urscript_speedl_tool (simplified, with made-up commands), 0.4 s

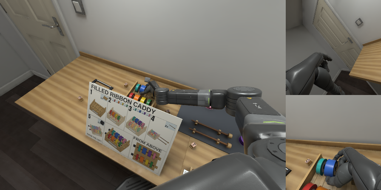R 8 604 551, -63 71 31, 45 0 89, 33, tips 15 13 124, 15 78 125, 7 45 63, -10 43 56, -22 42 51. L -622 334 172, -20 82 53, 28 57 -77, 72, tips 15 12 123, 15 -105 124, 6 -44 74, -10 -40 66, -22 -39 60. Base. Head -20 50. Camera 669, 0 77 64, 100 0 0

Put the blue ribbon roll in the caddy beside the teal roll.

right: speedl(in_tool([0.000, 0.000, 0.000, 0.00, 0.00, 0.00]), a=5)
right: rq_move(171)
right: set_thumb([-0.004, -0.040, 0.005])
right: set_index([-0.005, 0.038, 0.005])
right: set_middle([0.000, 0.000, 0.000])
right: set_ring([0.000, 0.000, 0.000])
right: set_little([0.000, 0.000, 0.000])
left: speedl(in_tool([0.000, 0.000, 0.000, 0.00, 0.00, 0.00]), a=5)
left: rq_move(65)
left: set_thumb([0.000, 0.000, 0.000])
left: set_index([0.000, 0.000, 0.000])
left: set_middle([0.000, 0.000, 0.000])
left: set_ring([0.000, 0.000, 0.000])
left: set_little([0.000, 0.000, 0.000])
set_base([0.000, 0.000, 0.000])
set_head([0.00, 0.00])
